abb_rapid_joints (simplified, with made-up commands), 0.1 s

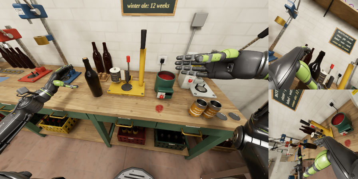R joints 56 33 3 130 -91 91 -61, 370 -107 407, -6 100 -4, 91 4 -41, 96, tips 15 -12 123, 21 106 124, 4 106 125, -13 107 122, -28 104 102. L joints -19 60 25 105 -20 17 150, 491 411 230, 62 -78 -10, -72 -52 -47, 96, tips 15 23 117, 21 -117 118, 4 -117 119, -13 -118 115, -28 -115 95. Torso joints 416. Camera 105 12 512, 74 10 -66, 13 -99 0
T_ROB_R: MoveAbsJ [56.3,33.0,2.5,129.5,-91.4,90.8,-60.6], v10, fine, tool0;
T_ROB_R: g_MoveTo 96.0;
T_ROB_R: Set_thumb [14.9,-12.0,123.1];
T_ROB_R: Set_index [21.1,105.6,124.2];
T_ROB_R: Set_middle [3.9,106.3,125.3];
T_ROB_R: Set_ring [-12.6,106.7,121.6];
T_ROB_R: Set_little [-28.2,104.3,102.2];
T_ROB_L: MoveAbsJ [-19.0,60.3,25.4,104.8,-19.9,17.2,150.4], v10, fine, tool0;
T_ROB_L: g_MoveTo 96.0;
T_ROB_L: Set_thumb [15.1,23.0,116.7];
T_ROB_L: Set_index [20.9,-116.6,117.7];
T_ROB_L: Set_middle [3.9,-117.3,119.1];
T_ROB_L: Set_ring [-12.6,-117.6,115.1];
T_ROB_L: Set_little [-28.4,-114.7,94.6];
Set_torso [415.9];

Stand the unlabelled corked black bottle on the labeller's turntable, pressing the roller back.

T_ROB_R: MoveAbsJ [56.1,33.0,2.6,129.6,-91.4,90.8,-60.6], v10, fine, tool0;
T_ROB_L: MoveAbsJ [-18.2,60.6,19.0,102.0,-13.9,12.3,153.1], v300, fine, tool0;
T_ROB_L: Set_thumb [15.2,23.8,116.7];
T_ROB_L: Set_index [20.9,-116.1,117.8];
T_ROB_L: Set_middle [3.9,-117.0,119.0];
T_ROB_L: Set_ring [-12.7,-117.6,114.7];
T_ROB_L: Set_little [-28.4,-114.7,94.7];
